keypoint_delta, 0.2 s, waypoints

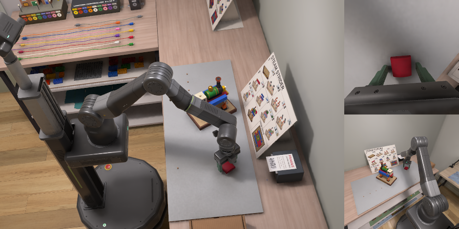R 73 1517 914, 0 100 0, 83 0 56, 72. Base. Camera 1548, -9 77 63, 99 12 0

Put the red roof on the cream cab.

R501505500531500523464500479 B500500499
